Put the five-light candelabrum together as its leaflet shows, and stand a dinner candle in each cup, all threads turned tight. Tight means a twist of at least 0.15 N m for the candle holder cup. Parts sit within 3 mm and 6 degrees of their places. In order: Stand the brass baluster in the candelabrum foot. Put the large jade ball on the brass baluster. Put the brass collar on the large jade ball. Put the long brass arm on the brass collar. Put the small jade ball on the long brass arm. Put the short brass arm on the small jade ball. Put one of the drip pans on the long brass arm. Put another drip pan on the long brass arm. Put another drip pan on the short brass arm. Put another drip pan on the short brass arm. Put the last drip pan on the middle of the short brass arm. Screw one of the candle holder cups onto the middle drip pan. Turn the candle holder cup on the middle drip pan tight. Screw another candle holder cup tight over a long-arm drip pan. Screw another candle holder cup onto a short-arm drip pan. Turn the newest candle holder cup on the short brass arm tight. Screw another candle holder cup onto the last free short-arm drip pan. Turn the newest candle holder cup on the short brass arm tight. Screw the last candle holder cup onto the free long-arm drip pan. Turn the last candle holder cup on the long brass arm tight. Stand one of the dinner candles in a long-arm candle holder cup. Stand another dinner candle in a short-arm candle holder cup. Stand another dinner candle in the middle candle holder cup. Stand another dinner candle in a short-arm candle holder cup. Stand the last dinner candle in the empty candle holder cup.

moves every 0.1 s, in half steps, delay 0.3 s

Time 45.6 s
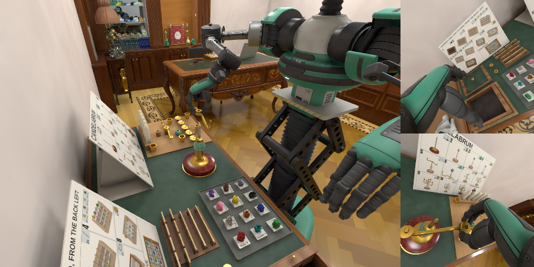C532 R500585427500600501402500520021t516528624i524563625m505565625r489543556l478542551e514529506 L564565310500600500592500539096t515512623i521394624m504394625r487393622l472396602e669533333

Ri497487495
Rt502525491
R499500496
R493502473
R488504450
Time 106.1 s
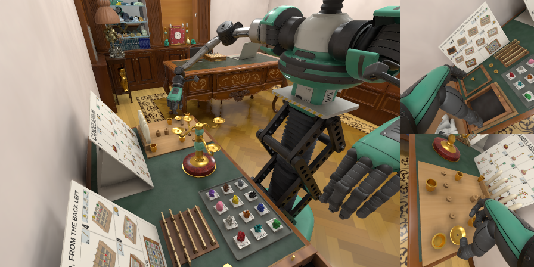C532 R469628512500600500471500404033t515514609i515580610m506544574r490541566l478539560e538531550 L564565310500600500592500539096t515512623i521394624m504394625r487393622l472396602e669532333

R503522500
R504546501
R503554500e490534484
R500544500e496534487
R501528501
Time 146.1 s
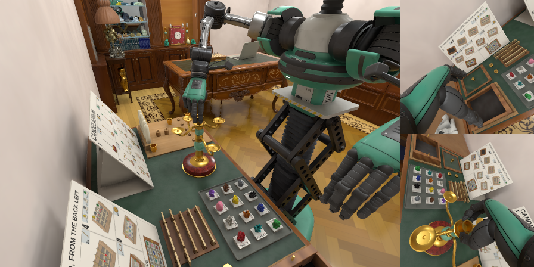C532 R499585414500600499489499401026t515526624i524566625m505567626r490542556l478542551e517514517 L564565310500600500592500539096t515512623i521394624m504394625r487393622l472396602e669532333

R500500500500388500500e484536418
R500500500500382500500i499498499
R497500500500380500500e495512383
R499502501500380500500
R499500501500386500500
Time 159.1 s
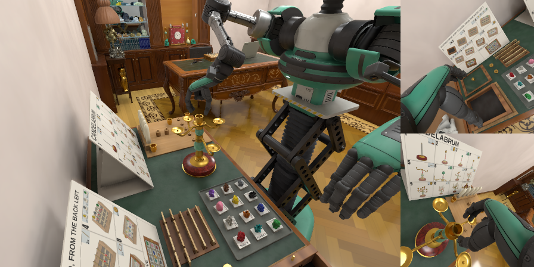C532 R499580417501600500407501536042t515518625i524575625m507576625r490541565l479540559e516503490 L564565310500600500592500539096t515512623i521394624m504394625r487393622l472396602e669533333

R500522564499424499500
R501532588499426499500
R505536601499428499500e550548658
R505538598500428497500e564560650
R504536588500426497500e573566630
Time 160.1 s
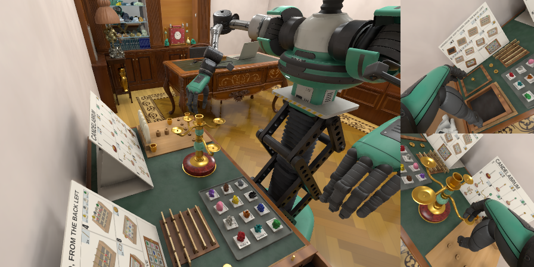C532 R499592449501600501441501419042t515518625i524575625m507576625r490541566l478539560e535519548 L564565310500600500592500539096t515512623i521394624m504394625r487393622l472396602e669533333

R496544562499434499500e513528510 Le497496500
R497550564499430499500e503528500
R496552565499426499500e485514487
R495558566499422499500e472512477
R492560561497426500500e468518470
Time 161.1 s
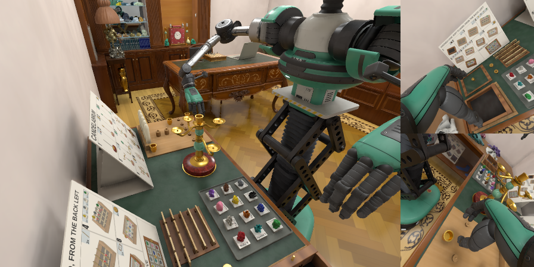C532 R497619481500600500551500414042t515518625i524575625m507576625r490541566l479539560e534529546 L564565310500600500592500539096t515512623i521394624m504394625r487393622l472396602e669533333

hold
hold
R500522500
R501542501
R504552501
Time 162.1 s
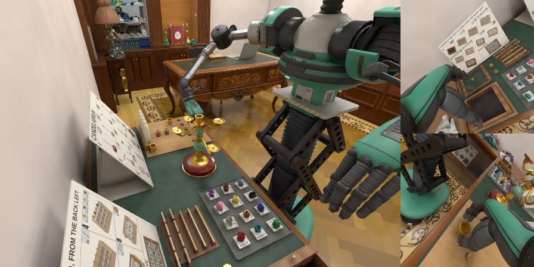C532 R497635483500600501555501416042t515518625i524575625m506576625r490541566l478539560e530535541 L564565310500600500592500539096t515512623i521394624m504394625r487393622l472396602e669533333

hold
Rt500503500i500497500m500497500
Rt500509500i500491500m500491500
Rt501504499i499498499m500498499
Rt502519495i499491498m499491497r500500499l500501498
Rt500503500i500496500m500496500r500500501l501500500
Ri500498501m500497501
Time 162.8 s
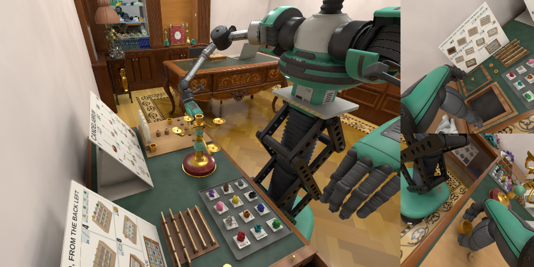C532 R497635483500600501555501416031t515523625i524570626m506570625r490541566l478539560e530535541 L564565310500600500592500539096t515512623i521394624m504394625r487393622l472396602e669533333

Rt501508498i499497499m500497499r500499500l501500500
Rt503528489i498490496m500490495r500500497l500500498
R501496499t504536483i498484494m499485493
R501474496500498500500t504531486i498484495m499486494r500500497l501500497
R503446489t504532486i498481494m499483493r500500497
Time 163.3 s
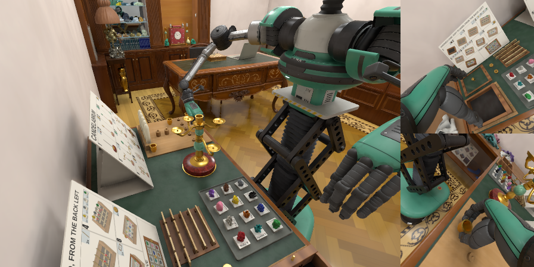C532 R497635483500600501555501416023t515529624i523567625m506567625r490540566l479539559e530535541 L564565310500600500592500539096t515512623i521394624m504394625r487393622l472396602e669533333

R511426465500492500500t504530486l501501497e503470509
R521418438500486500500t503528488i498483495m501485494r500500497e493470496
R525416423500480500500t503525491i497485496m501488496r500500497l500500498e483474483
R527416418500480500500t503522492i497487496m500490496l500500498e482476481
R527416418500482500500t502520494i497489497m500490497r500501497l500500498e478478474
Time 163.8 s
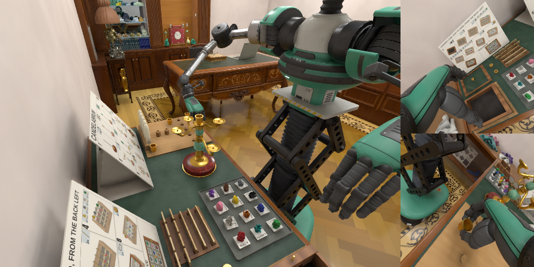C532 R498624478500600501558501418019t515532623i525567625m505566624r490540561l480540555e531530543 L564565310500600500592500539096t515512623i521394624m504394625r487393622l472396602e669532333

R525418417499484499500t502517494i498490497m500492497l500501498e475480468
R524418416499484499500t502516495i499491498r499501498e471476458
R526422414500482500500t502515496i499492498m500493498r499501499e467474449
R524424410500478500500t502514496m500494498l500501499e464474437
R524428407500474500500r500502499e463476424
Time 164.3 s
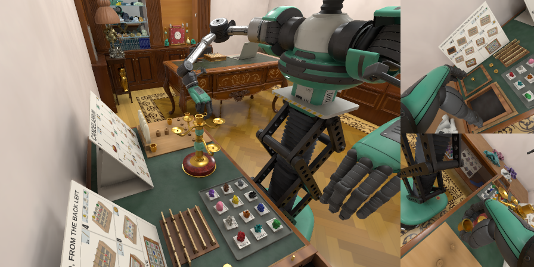C532 R505603457500600500570500429021t515531623i524567625m506566625r491541557l479540552e525524536 L564565310500600500592500539096t515512623i521394624m504394625r487393622l472396602e669532333

R523434403499468499500t502513496e463478410
R520440400499462499500e466478396
R516454393500458500500
R510466387500458500500t502514496
R503486383500456500500e493504349
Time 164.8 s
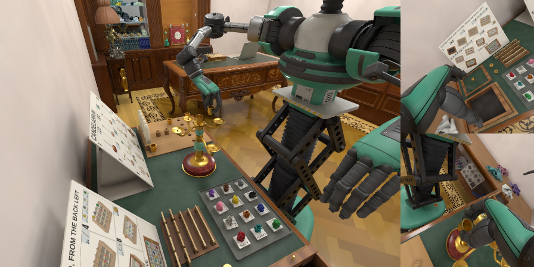C532 R511584433500600500585500447021t516530624i524567625m506566625r490543556l478541551e516518515 L564565310500600500592500539096t515512623i521394624m504394625r487393622l472396602e669532333

R498498383499454499500
R493512387500456500500
R492520394499460501500
R490522412499470501500
R491518436499478501500
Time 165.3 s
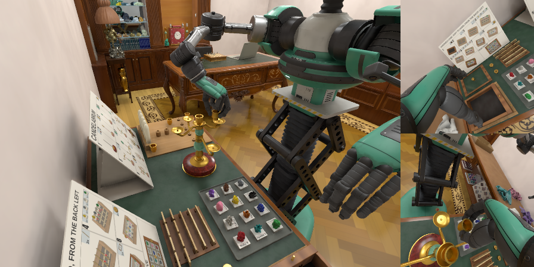C532 R513579404501600500599499483021t516530624i524567625m506566625r490543556l478541551e516520476 L564565310500600500592500539096t515512623i521394624m504394625r487393622l472396602e669532333

R495512466499488501500
hold
hold
hold
hold
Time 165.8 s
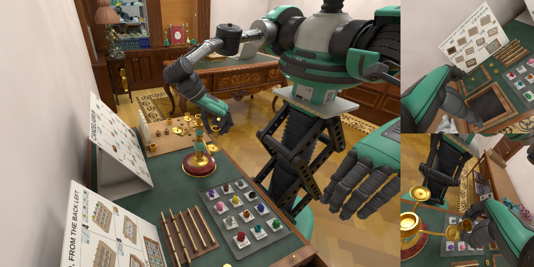C532 R511584387501600500600499504021t516530624i524567625m506566625r490543556l478541551e527526452 L564565310500600500592500539096t515512623i521394624m504394625r487393622l472396602e669532333

hold
R496518499
R494538500e510532490
R494544500
R494536500499500501500
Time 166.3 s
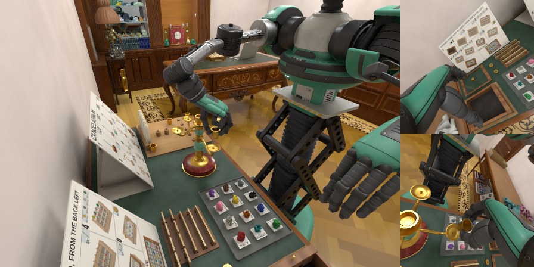C532 R511584387500600499600500504021t516530624i524567625m506566625r490543556l478541551e528527452 L564565310500600500592500539096t515512623i521394624m504394625r487393622l472396602e669532333

R497526500
R499520501
R500510500
hold
hold
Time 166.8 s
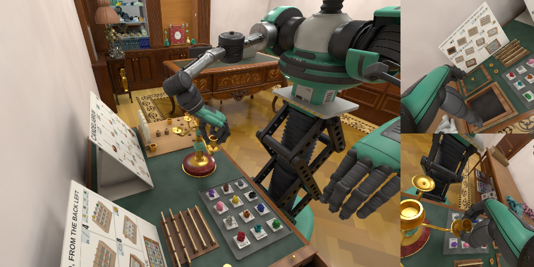C532 R510593387500600499600500504021t516530624i524567625m506566625r490543556l478541551e530533450 L564565310500600500592500539096t515512623i521394624m504394625r487393622l472396602e669533333

R499500499500522500500
R497502500500550500500
R497502500500578500500
R497500503500596500500e437494625
R497500503499608501500t501515495i498491497
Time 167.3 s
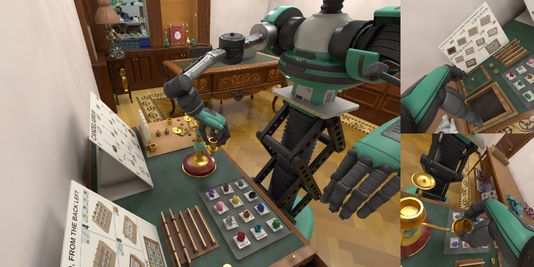C532 R509594387500600500600500494021t516531624i524568625m506566625r490543556l478541551e526533456 L564565310500600500592500539096t515512623i521394624m504394625r487393622l472396602e669533333

R500500503497612500500e461474624
R501500501497608500500
R501500501497600500500t501518494i498489497m500492497e486440569
R503500500497586500500t501520493i498488497m500491497
R503500500499572499500t501522492i498487497m500490496e501422513
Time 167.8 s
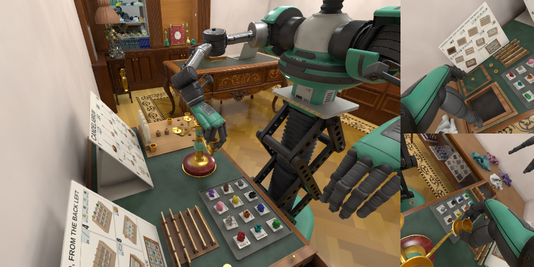C532 R509594388499600500561500421021t516531624i524568625m506566625r490543556l478541551e514528485 L564565310500600500592500539096t515512623i521394624m504394625r487393622l472396602e669532333

R503500500499562499500
R501502501501556499500t502521493i498488497
R503502503501556499500t503519493i498489497m500491497e516434471
R503502503501558499500t503518494i498490497m500492497e507474485
R504502501500560500500t503517495m500492498e496516504
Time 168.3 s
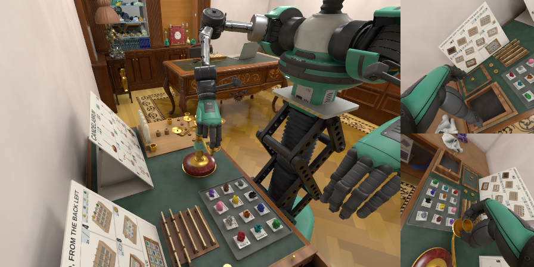C532 R510594388500600499498499400020t515531624i524566625m506566624r490543556l478541551e515509488 L564565310500600500592500539096t515512623i521394624m504394625r487393622l472396602e669533333

R504502501500560500500t503515495i498491497m500492497e487548507
R503502500500572500500i498491498e492552494
R504502499501592499500t504514496m500492497
R506502497500610500500t503516495e510524432
R506502497501616501500t503517494i498489497m500492497
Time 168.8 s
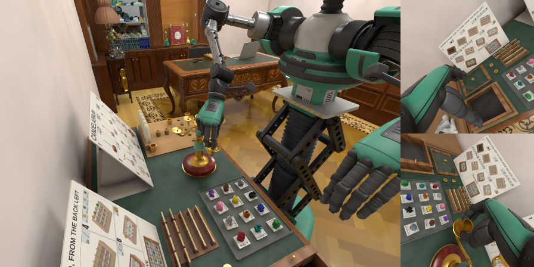C532 R511594388500600499451499413021t515531624i524567625m506566625r490543556l478541551e515512487 L564565310500600500592500539096t515512623i521394624m504394625r487393622l472396602e669533333

R506502497503616500500e526522406
R504502496501614499500i498490497
R504502496501614499500
R504500493501616499500t503518494e543568414
R503498492501616499500t504519494i499489497m500491497e548588426
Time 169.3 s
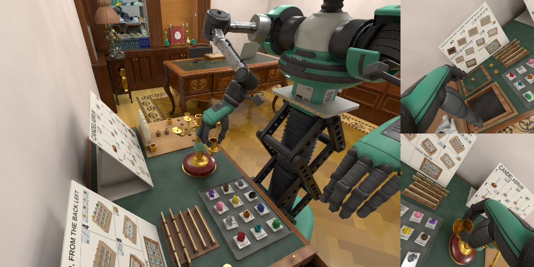C532 R511594388500600499401500489021t515531623i523567625m506566625r490543556l478541551e519518467 L564565310500600500592500539096t515512623i521394624m504394625r487393622l472396602e669532333

R503500494501616499500t505520494
R504500496503590497500m500489496
R504500496503548497500
R504500499500516497500t505516495i498489497m500490496
R504500499t505514495i498489497m501491497
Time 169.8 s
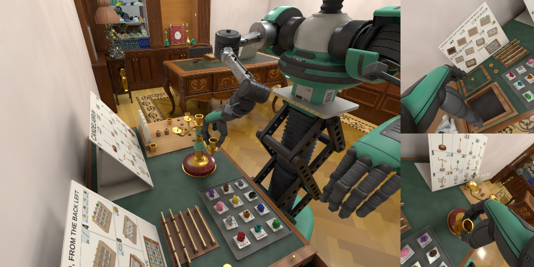C532 R511595387499600499436500577020t514531623i524567625m506567625r490543556l478541551e530533450 L564565310500600500592500539096t515512623i521394624m504394625r487393622l472396602e669533333

Rt504513496
Ri498490497
R501500499500496497500t502507498i499495499m500495499
R497500500500492497500t500501500i500499500m499500500
R494500500500476497500t500499500i500501500m499501500
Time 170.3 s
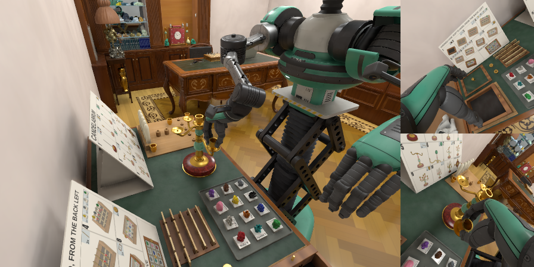C532 R511595387499600499446500584021t515531624i524567625m506567625r490543556l478541551e531534448 L564565310500600500592500539096t515512623i521394624m504394625r487393622l472396602e669532333

R497500500501454496500t500499500i500502500m500502500
R499502501501426496500t500499500i500502500
R500502503500400497500i500501500
R501500504500384500500i500499500
R503498506500378500500
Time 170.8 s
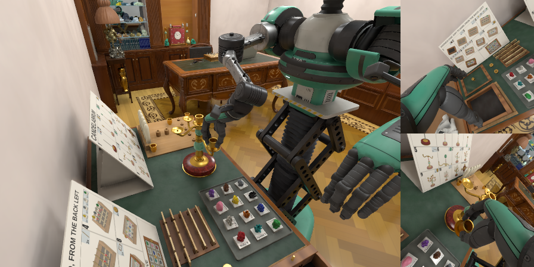C532 R511594386500600499428501569025t515529624i524569625m505570626r490543556l478541551e527532454 L564565310500600500592500539096t515512623i521394624m504394625r487393622l472396602e669532333

R501498504501378499500t500501499m500499500
R500498503500376497500
R500500503500376497500
R499500504499376499500t499502499e484484590
R497498503499386499500
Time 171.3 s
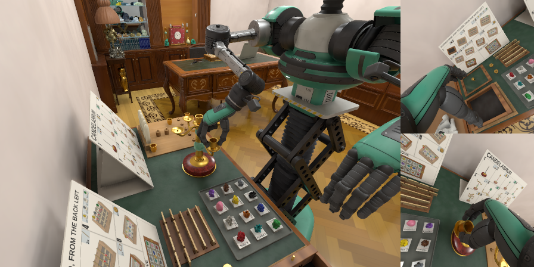C532 R511594387500600500403500474027t515527624i524569625m506569625r490543556l478541551e515526477 L564565310500600500592500539096t515512623i521394624m504394625r487393622l472396602e669533333

R497496500499404499500
R496498499497416497500t499503500
R494496497496422499500
R493496498497424500500
R494496497499426499500
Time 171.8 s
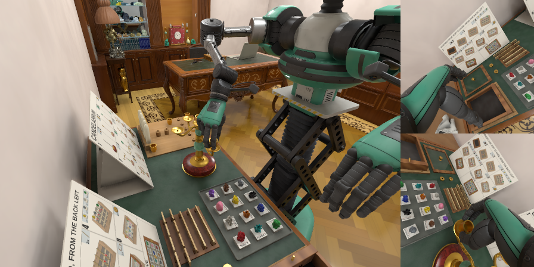C532 R511594387500600501467501406026t515528623i524569625m506569625r490543556l478541551e513523492 L564565310500600500592500539096t515512623i521394624m504394625r487393622l472396602e669532333

R496498496499422499500e506566477
R496498496500410497500t498504499e513580456
R496500499500396497500t498505499
R499500499500384497500t498505499
R501500499500380497500t499504499
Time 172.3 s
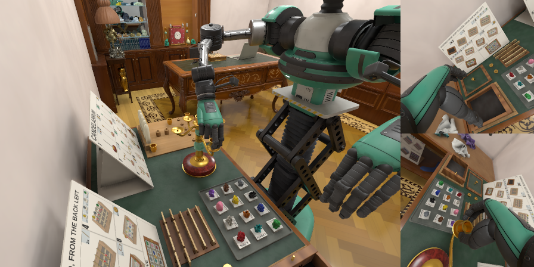C532 R510594387499600499533500406027t516526624i524569625m506569625r490543556l478541551e514535489 L564565310500600500592500539096t515512623i521394624m504394625r487393622l472396602e669532333

R504500499501390496500
R504500499503404497500e557476369
R503498500503418497500t500502499
R503496500501446499500
Ri500498499
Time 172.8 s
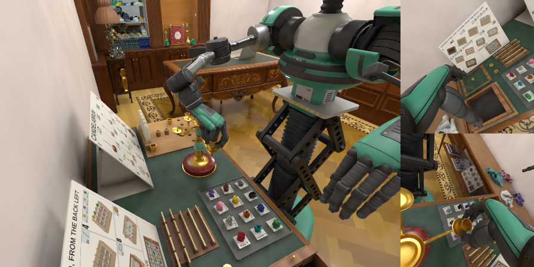C532 R509595387499600499596500473025t514530623i524570626m506569625r490543556l478541551e524537460 L564565310500600500592500539096t515512623i521394624m504394625r487393622l472396602e669532333

Rt501502500
Rt501502500
Ri500498500
R503498500
R503498500500506500500t501498501i499500500r500497510l500498509
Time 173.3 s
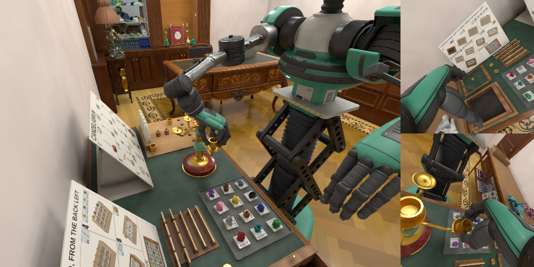C532 R510594387500600499600500504025t514529623i524569625m506569625r490543556l478541551e531535450 L564565310500600500592500539096t515512623i521394624m504394625r487393622l472396602e669532333

R503500503500518500500t501503500i499499500m500497499l501498508
R501502504500544500500t501509498i499497499m500495498r500499505l500499504
R500500503500576500500t502512497i500495499m500494498r500500497l501500498e440510605
R500498503499602499500r500500497
R501498504499614499500t502511497i499495499m500495499r500500497l501501498
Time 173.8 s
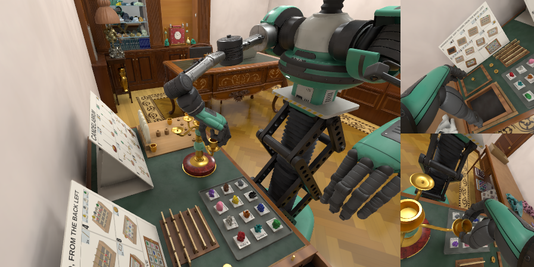C532 R510594387499600500600501496025t514528624i523568625m506567625r490540564l479539558e526536456 L564565310500600500592500539096t515512623i521394624m504394625r487393622l472396602e669532333

R504498504499614499500r500500497l500501498e465498625
R504496501497610500500i499494499l500500498
R506496500497604500500t503510498r500501497l500500498
R506498500497594500500e489456555
R506498500499584499500
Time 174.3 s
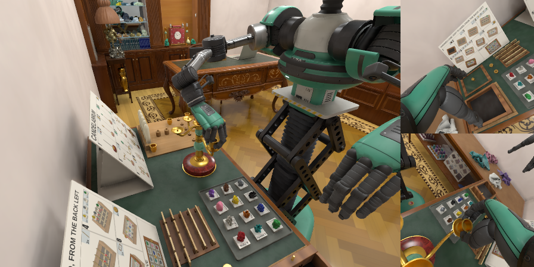C532 R509594388500600501559501420022t513530624i523567625m506566625r490540560l479540554e515536486 L564565310500600500592500539096t515512623i521394624m504394625r487393622l472396602e669532333

R506498500499580499500t504511497r499501499l500501499e497470517
R507500499500582500500
R506500497500584500500
R506498497500590500500r500501499l500501499
R504498496499602501500e504512452
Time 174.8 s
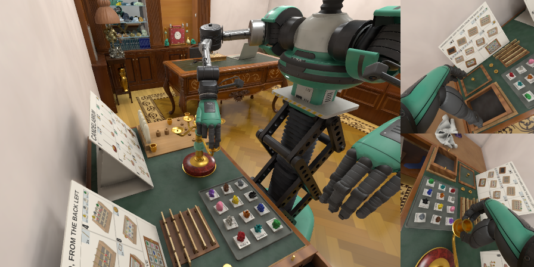C532 R510594388501600500486500401022t513530624i524567625m506566625r490542557l479541552e513528495 L564565310500600500592500539096t515512623i521394624m504394625r487393622l472396602e669532333

R506500494500612503500
R504498493500616503500e516516410
R503498492501618501500e524518399
R502498493501618501500e533522396
R502498493501618501500t506511497
